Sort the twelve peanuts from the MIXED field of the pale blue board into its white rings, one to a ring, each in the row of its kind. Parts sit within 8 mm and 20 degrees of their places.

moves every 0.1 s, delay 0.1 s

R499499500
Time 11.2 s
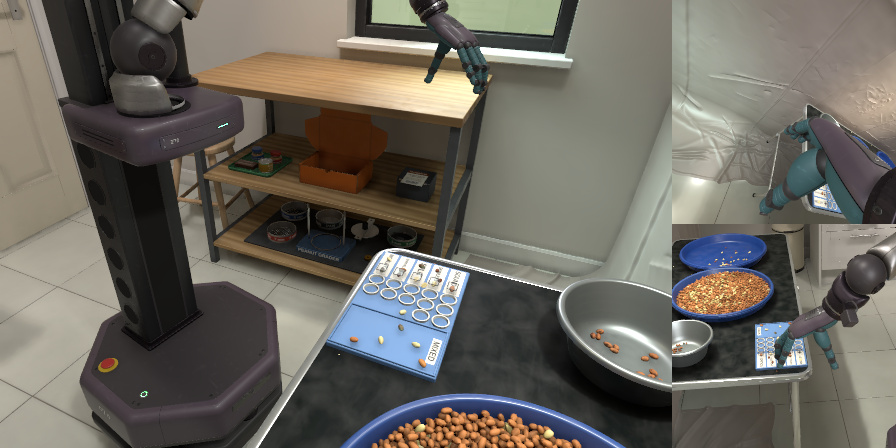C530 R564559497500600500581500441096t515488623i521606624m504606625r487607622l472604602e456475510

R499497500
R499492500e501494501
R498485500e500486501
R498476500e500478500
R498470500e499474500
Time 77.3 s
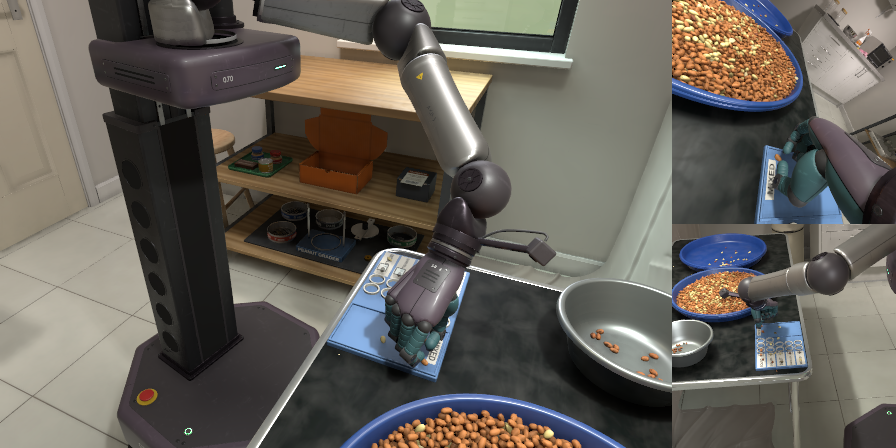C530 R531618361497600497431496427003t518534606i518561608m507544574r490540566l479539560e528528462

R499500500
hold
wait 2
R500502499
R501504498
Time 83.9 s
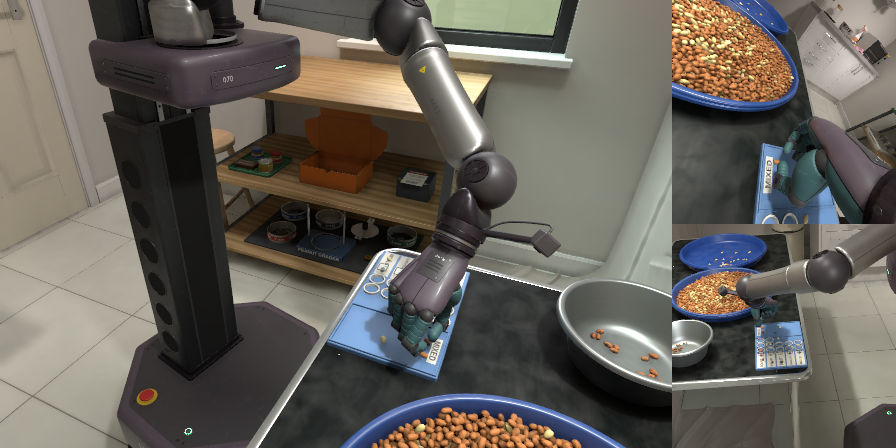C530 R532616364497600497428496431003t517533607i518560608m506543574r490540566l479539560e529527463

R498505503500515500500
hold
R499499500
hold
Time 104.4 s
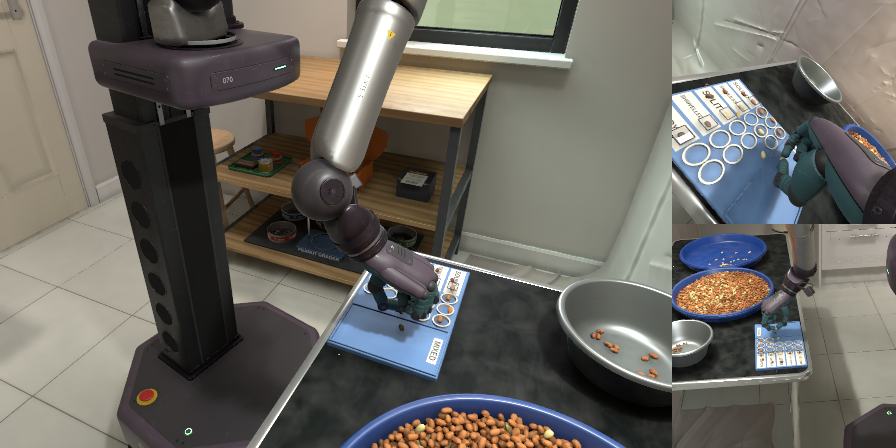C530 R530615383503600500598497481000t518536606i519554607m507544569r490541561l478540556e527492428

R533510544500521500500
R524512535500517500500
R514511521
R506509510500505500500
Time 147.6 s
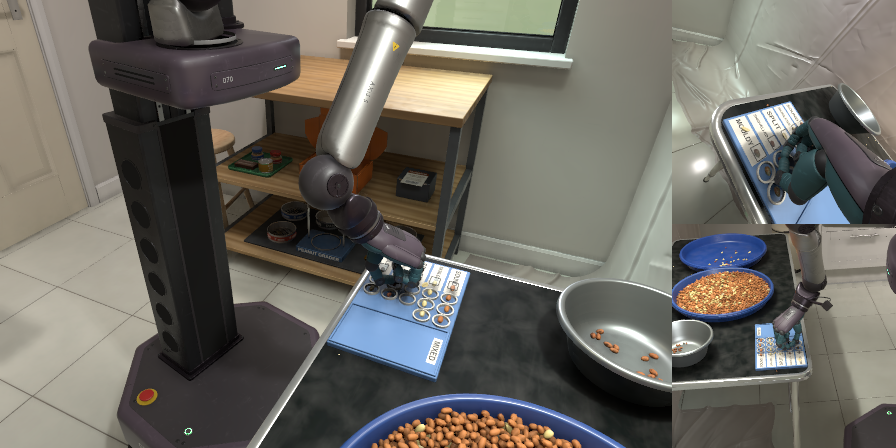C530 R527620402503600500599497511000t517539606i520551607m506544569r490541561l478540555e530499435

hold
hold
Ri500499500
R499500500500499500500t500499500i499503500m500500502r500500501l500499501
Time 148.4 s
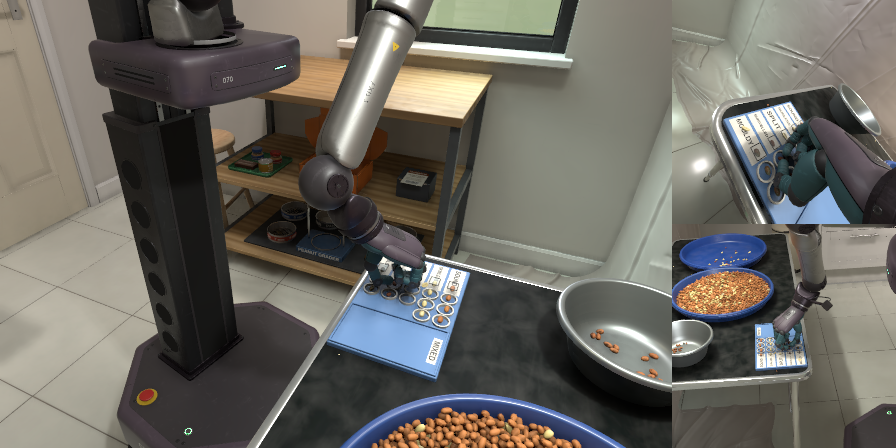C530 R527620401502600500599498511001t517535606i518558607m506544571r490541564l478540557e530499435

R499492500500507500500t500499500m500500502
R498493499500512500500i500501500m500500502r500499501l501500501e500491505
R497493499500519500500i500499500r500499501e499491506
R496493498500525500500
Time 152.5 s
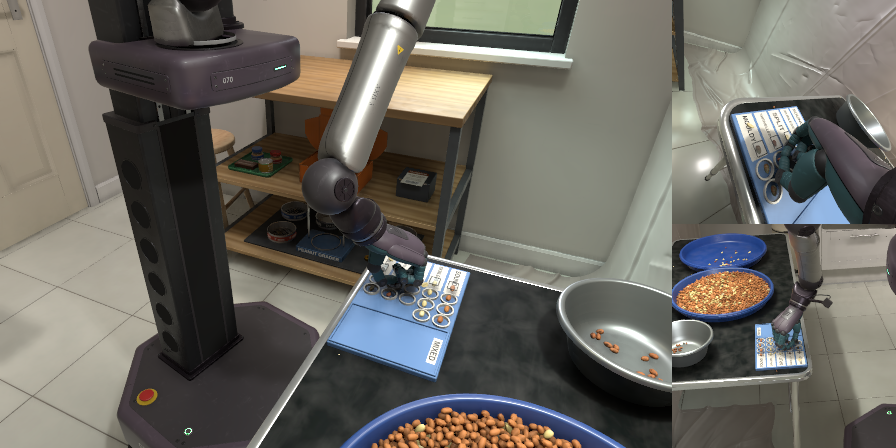C530 R527620402502600500597498524000t517540606i519552608m507544574r490540566l478539560e530500435

R498500500500522500500l501500497
R497500500500530500500t500502499i500498499m500500497r500500497
R497500500500533500500m500500497r500501498l500501498e500490507
R498501500500534500500
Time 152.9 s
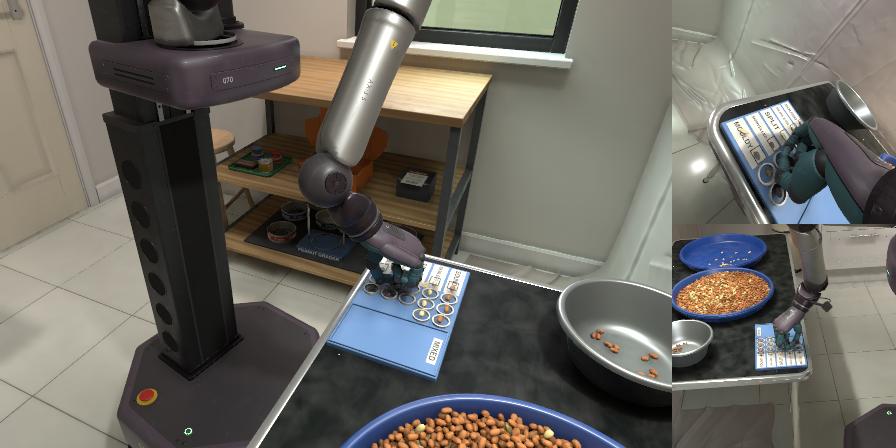C530 R527620402503600500600497501000t518540606i519551608m507544570r490540562l479539557e529498435

R498500500500535500500r500501499l500501499
R498500500500535500500
R498500500499535500500
R498500501499534500500e501491521
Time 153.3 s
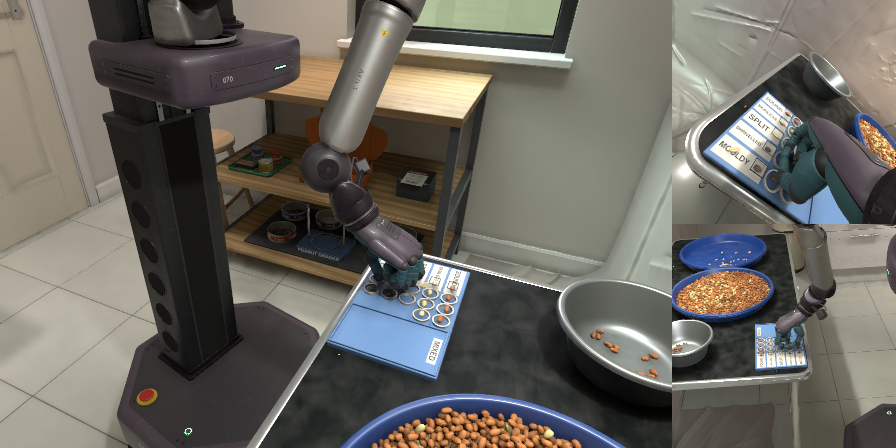C530 R526620402503600499593497462000t517540606i519551608m507544569r490541561l479540556e529494438

R498500501500534500500
R498500501500534500500
R498500501500533500500
R498500501500524500500
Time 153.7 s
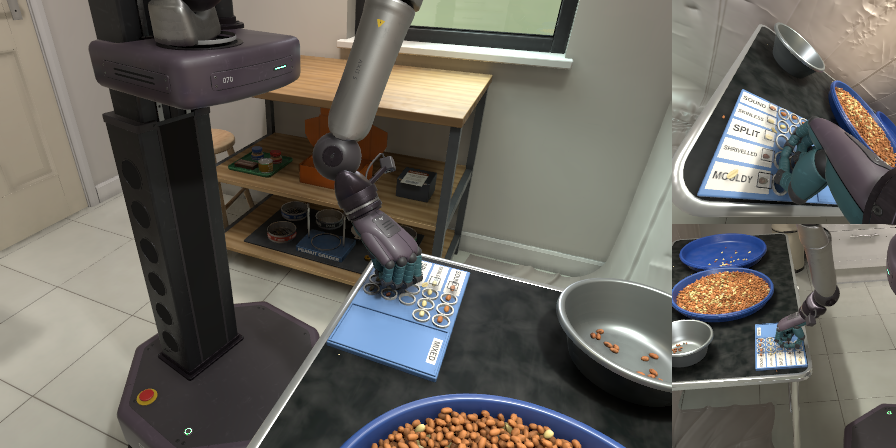C530 R526620402502600498568497427000t517540606i519551608m507544569r490541561l479540556e530490446

hold
R498499500
hold
hold
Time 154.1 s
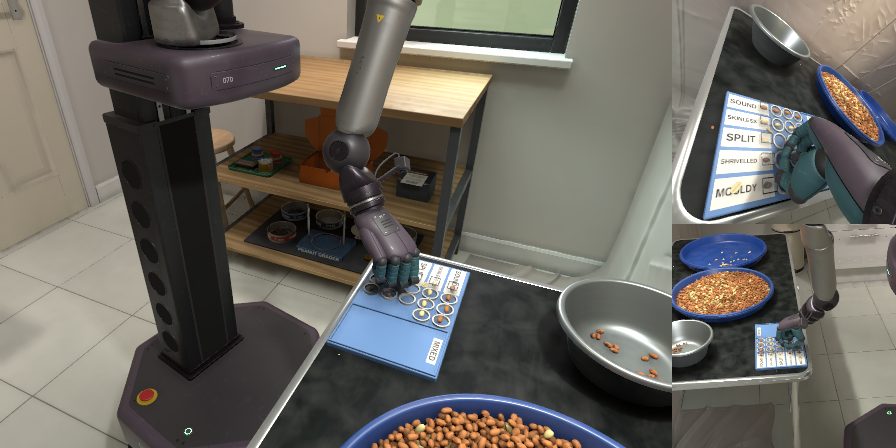C530 R526620402502600498559497419000t517540606i519551608m507544569r490541561l479540556e530489449

hold
hold
R499500500500499500500t500499500i500502500m500500502r500500501l500499501
Rt500495500i499507500m500499504r500499503l500500502
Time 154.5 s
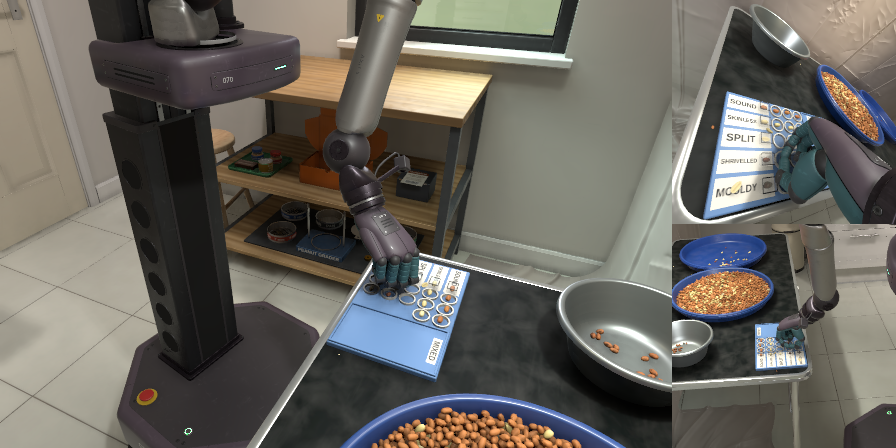C530 R526620402502600498559497419000t517539606i519551608m507544569r490541561l479540556e530489449

R499499500t500494501i499509500m500500505r500499505l500500503
R499496499m500500503r500499503l500500502
R499492500t500496501r500500502
R499491499500495500500t500498500l500499501e499493501
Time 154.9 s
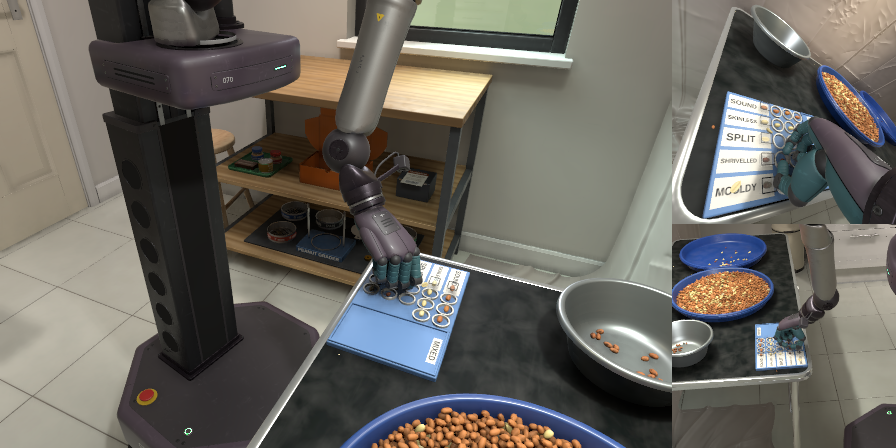C530 R526620402501600498560498420003t517534607i518560608m507544574r490540566l478540558e530489449

R499492499500489500500e499496495
R498494498500481500500
R497494497500476500500t500501500
R496494497500472499500
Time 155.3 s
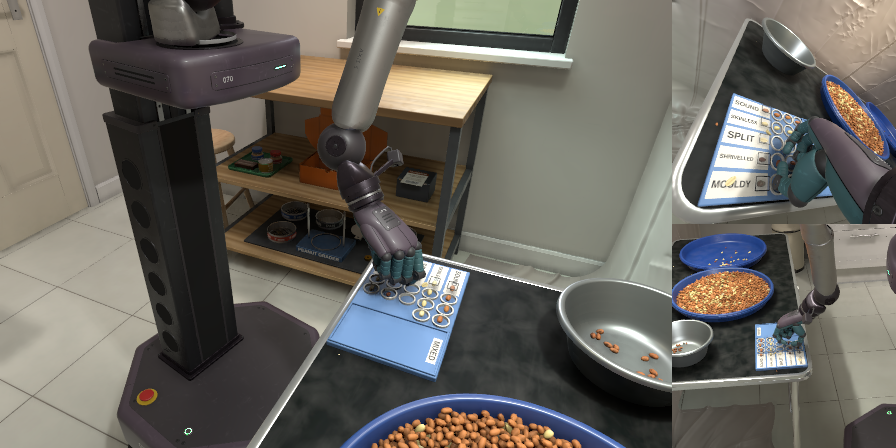C530 R526617402501600498570498429004t517533606i518560608m507544574r490540566l478539559e529487447

R496494497500472499500
R497495498500475499500
R498497499501481500500
R499498499501488500500
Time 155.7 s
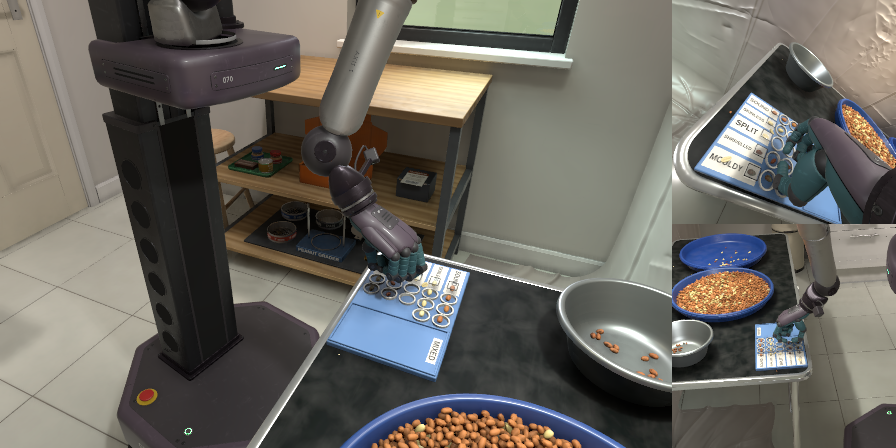C530 R525616401502600498588497453003t517534607i518560608m507544574r490540566l478539559e529488440

hold
hold
hold
hold
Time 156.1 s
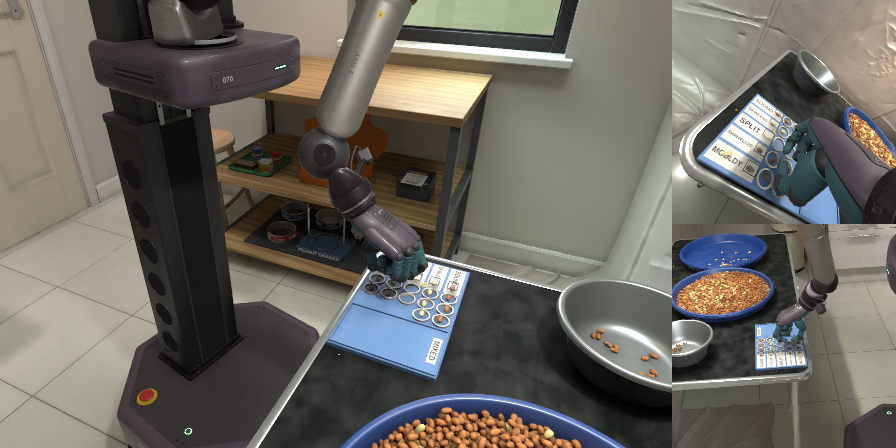C530 R525615401502600499592498460003t517534607i518560608m507544574r490540566l478539559e528488437

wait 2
R499500500500493500500
R499501500500485500500e501509497
R499502500500475500500
R499503500500468499500
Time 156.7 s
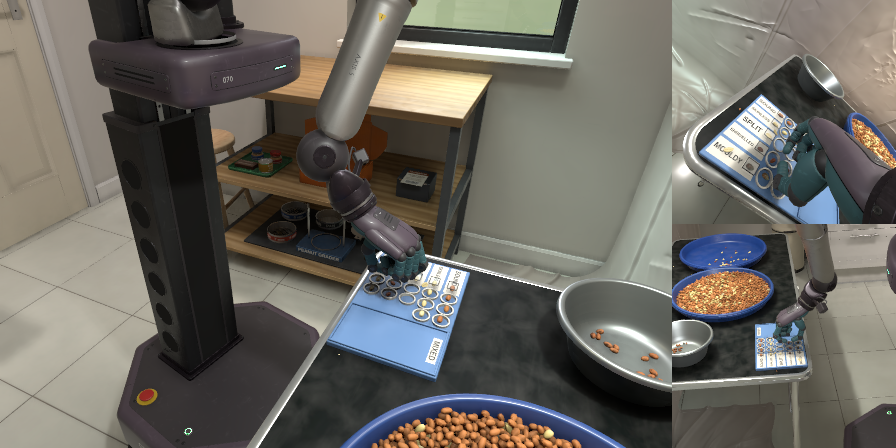C530 R525616401502600499595498469003t517534607i518560608m507544574r490540566l478539559e528489437

R500503500500463499500
R499503500500461500500
R499503501500461500500
R499503501500462500500e501518495
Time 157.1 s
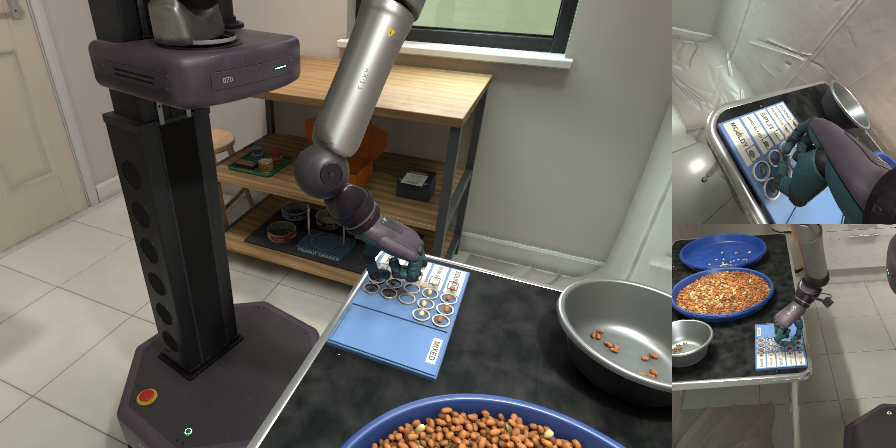C530 R526617401503600500599497516003t517534607i518560608m507544574r490540566l478539559e528495433

R499503500501468500500
R499502500501475500500
R499501500501485500500
hold
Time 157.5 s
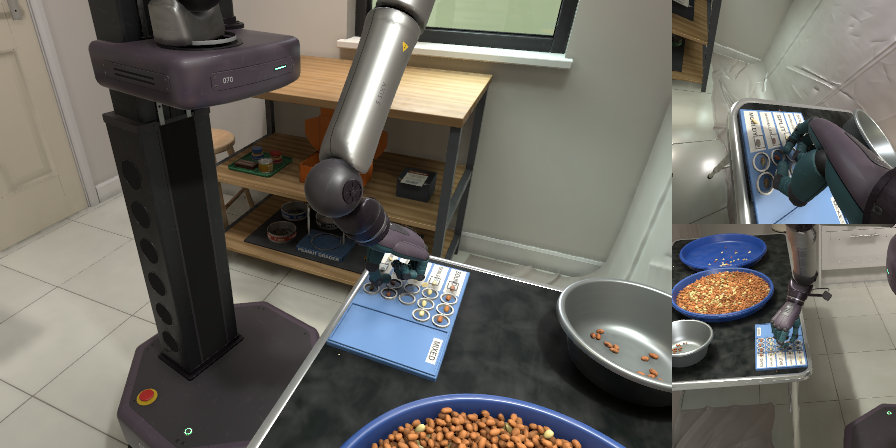C530 R526618401502600501590497544003t517534607i518560608m507544574r490540566l478539559e529498432

hold
hold
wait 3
R500502502500498500500t500504500i500495500
R500505504500496500500
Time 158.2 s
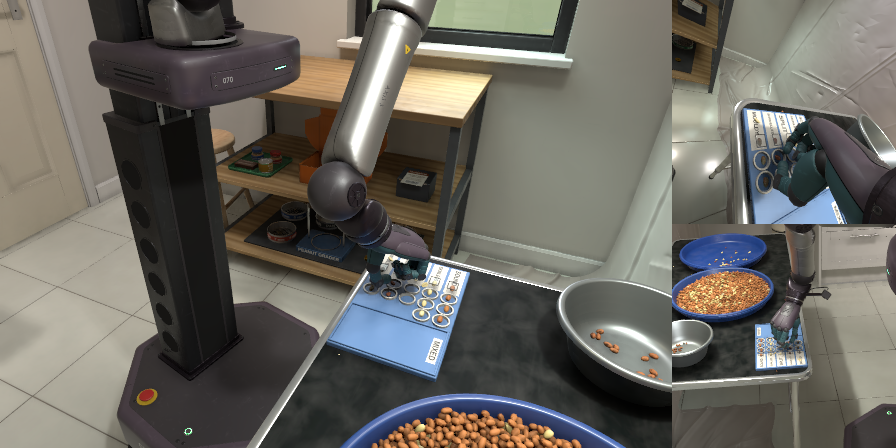C530 R526618401502600502588497547003t517534607i518560608m507544574r490540566l478539559e529499432

R500506504i500495500m499500501
R500505502t500502500i501495500
Ri501495500
R499502500t500502500
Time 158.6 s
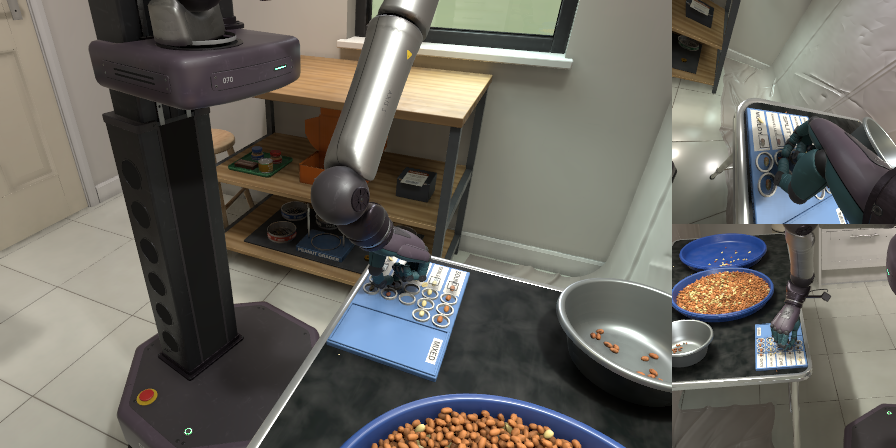C530 R526620402502600502586497550000t517538607i519554608m506543574r490540566l478539559e529501432

Rt500504500
R498503500t500504500
Rt500501499i500498499
R498503500499502500500t500502498i500497498m500500498r500501498l501501499
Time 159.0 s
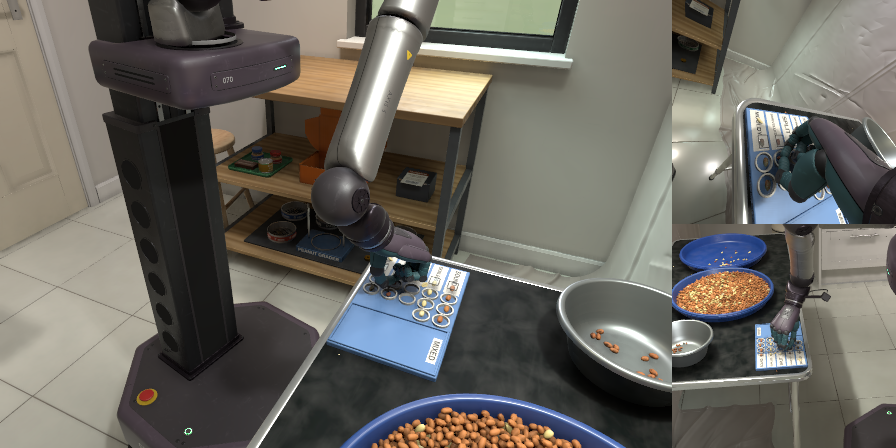C530 R526620402503600502586497550000t517540607i519552608m506543574r490540566l478539559e529501432

R498502500499512500500m501500497r500500497l501501498
R497502500500523500500m501500497l501500497e500495501
R497501500500531500500m500500497r500500497l500500498
R497500500500535500500t501502499m500500497l500500498
